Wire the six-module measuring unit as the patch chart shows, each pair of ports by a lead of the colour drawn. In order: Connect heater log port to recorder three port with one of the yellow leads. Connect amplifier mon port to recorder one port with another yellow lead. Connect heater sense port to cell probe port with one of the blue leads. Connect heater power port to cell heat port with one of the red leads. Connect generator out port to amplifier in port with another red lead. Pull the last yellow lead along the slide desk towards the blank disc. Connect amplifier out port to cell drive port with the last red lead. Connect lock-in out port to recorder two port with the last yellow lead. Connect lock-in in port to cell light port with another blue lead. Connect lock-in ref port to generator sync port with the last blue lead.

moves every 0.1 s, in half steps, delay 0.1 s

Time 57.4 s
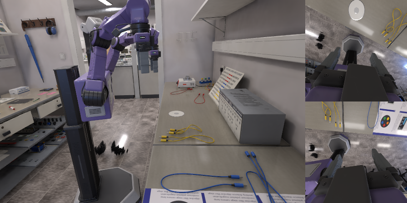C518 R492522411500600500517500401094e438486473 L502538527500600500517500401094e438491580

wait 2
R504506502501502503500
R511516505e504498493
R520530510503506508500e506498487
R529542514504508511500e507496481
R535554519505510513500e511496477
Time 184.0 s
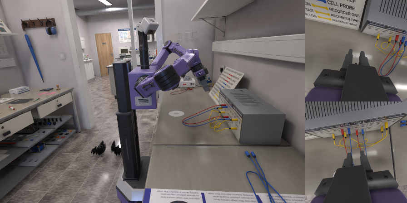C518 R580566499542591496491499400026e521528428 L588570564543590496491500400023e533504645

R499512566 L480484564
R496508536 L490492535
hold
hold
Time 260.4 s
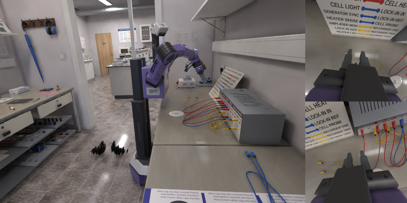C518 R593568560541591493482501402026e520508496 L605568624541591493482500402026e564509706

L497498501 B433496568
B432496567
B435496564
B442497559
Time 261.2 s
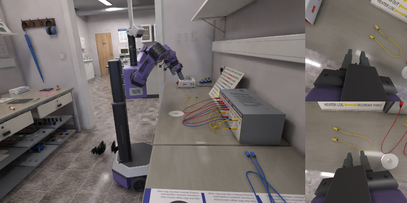C518 R557568597542591507515500401026e509508514 L547567661542591507515500401026e478509726

R506502496 L506502496
hold
hold
hold
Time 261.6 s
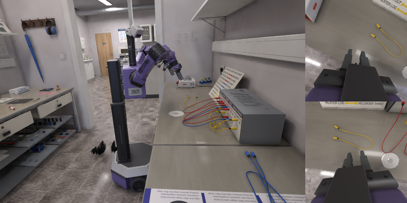C518 R557568596541591507515501401026e508508513 L547568661541591507515500401026e477509726

L497498501
hold
hold
R512506499500494500500 L510510494500492500500 B500500500
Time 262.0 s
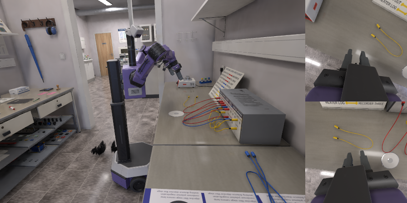C518 R557568596542591507515501401026e508508513 L547568661542591507515500401026e477509726

R521512497498484499500 L519520485500482500500
R542526492498470499500 L539538470500464500500
R559540484500456500500 L559554457500448500500
R575556479500442500500 L577572442500432500500e596468362
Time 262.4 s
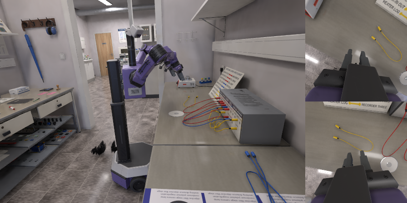C518 R562571596540591512529500404026e511513511 L552573657540591514532500405026e484504716

R583568472500430500500 L589584432500420500500e609486337
R582574469500424500500 L594592426501414498500e614512322
R577578466500422500500 L594594426499412497500e606538320
R565572467501428498500 L588594429499416497500e593564334
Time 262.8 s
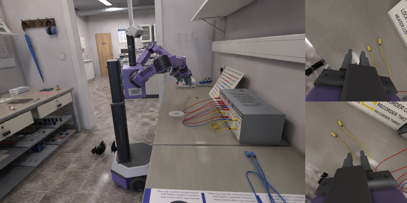C518 R576583591531591527565500424026e516528504 L568587646528591531572501430026e503504688

R554564471501438498500 L579590434499424497500e578584354
R541546480501452498500 L562580446499440497500e562588388
R529532487501466498500 L544568459499456497500
R514516494 L527550477499474497500
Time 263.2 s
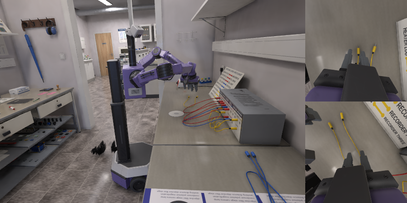C518 R583592587522591535584500446026e518535502 L578600637516591539592501460026e513514670

R505506498 L514532489
R500500500500498500500 L504516497
hold
hold
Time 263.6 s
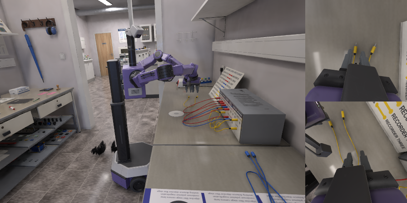C518 R585593586521591537587500451026e519537502 L581606635513591540595500468026e516522664

L502500501
hold
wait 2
L499506502500498500500
L500516504
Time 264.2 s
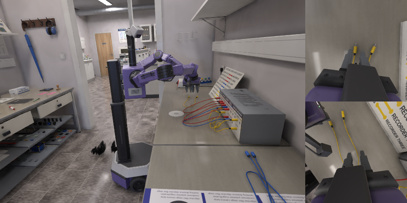C518 R585593586521591537587500451026e519537503 L581606635514591540595500468026e516522664

L501530507500496500500
L502540510500494500500
L502546510
L500548509500496500500e513526500
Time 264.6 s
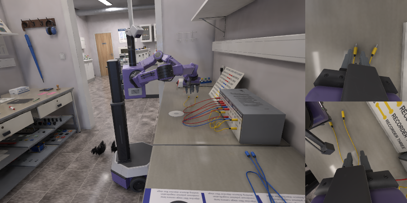C518 R585593586521591537587500451026e519537503 L581610636513591540595500470026e517524663

L502542505
L501536503500498500500
L500524500
L500516500
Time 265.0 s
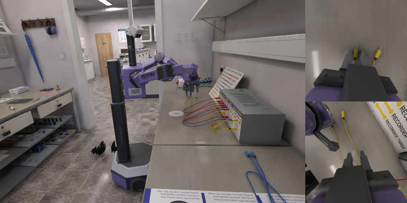C518 R585593587521591537587500451026e519537503 L581618637512591541596500472026e519528663

L500508500
L499504502500500500474
hold
hold
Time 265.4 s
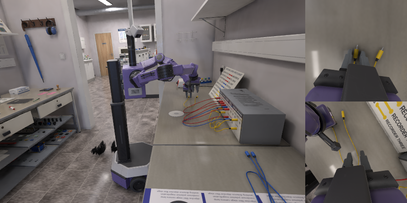C518 R585593586521591537587500451026e519537503 L581619637512591541596500472012e519529663

L500500500
L500498500
L500492500
L498482499
L490468497500502500500
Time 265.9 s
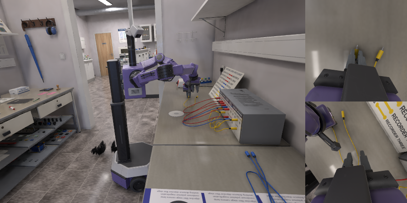C518 R585593586521591537587500451026e519537503 L581619637512591541596500472011e519529663

L479456492500504500500
R504500511 L456446485500508500500e476446513
R508504524 L430440475500510500500e465432512
R516508550 L400442464500516500500e454422511
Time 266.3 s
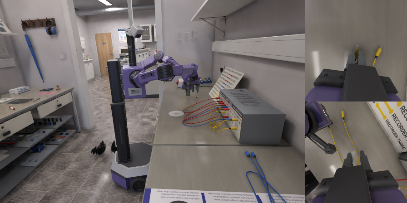C518 R585593587521591537587500451026e519537503 L578613636513591540595500470011e517523663

R524512574500502500500 L377446455500520500500e444418506
R532516603 L362450450501522503500e437420502
R539520624 L357452450501522503500e436428500
R544522637500502500500 L365456454501520503500e439438497
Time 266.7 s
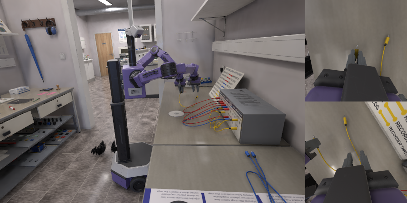C518 R589595600521591537587501450026e529534516 L557602628518591538591499458011e505506665

R546524643 L380462459501518503500e446450496
R542526632501504498500 L409472469501514503500e459464498
R538530619 L435480477499510502500e472478498
R529532590 L464490487e485488499
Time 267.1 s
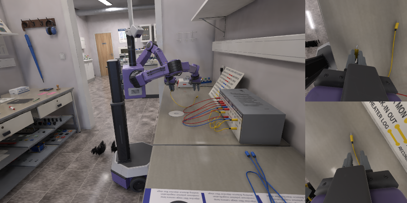C518 R596599620520591536586501450026e537534532 L540597622521591537587500450011e498500664

R522532564 Le493494501
R513528537
R507522517
R502512505
